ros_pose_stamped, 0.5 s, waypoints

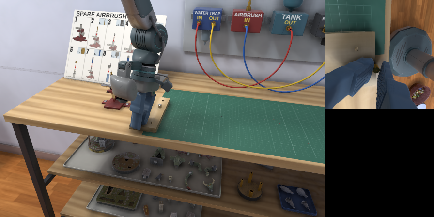R 550 -115 25, -29 1 -96, -96 2 29, 11. Camera 72 -469 417, 76 42 -50, 49 -87 1
pose: {position: {x: 0.5505, y: -0.1149, z: 0.0246}, orientation: {x: 0.691, y: -0.708, z: -0.103, w: 0.101}}
gripper: {position: 0.0110}

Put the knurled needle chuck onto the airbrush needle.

pose: {position: {x: 0.5505, y: -0.1148, z: 0.0208}, orientation: {x: 0.698, y: -0.715, z: -0.034, w: 0.033}}
